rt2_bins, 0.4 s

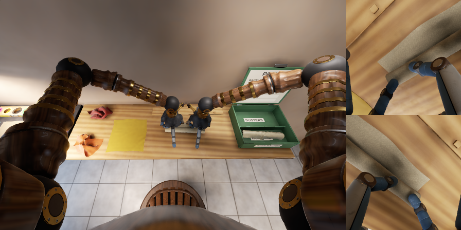R 556 -171 50, 8 0 -100, -11 -99 -1, 40, tips 0 -30 179, 146 0 158, 0 30 179, -146 0 157. L 561 6 53, 9 0 -100, 11 -99 1, 39, tips 0 29 179, 143 0 160, 0 -30 178, -145 0 159. Base. Head 0 56. Camera 109 -1 871, 55 0 -83, 0 -100 0

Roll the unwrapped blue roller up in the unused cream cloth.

0 128 128 128 128 128 128 199 128 128 128 128 128 128 128 128 128 128 128 128 113 128 131 128 128 128 204 128 128 128 128 128 128 128 128 128 128 128 128 128 128 128 128 128
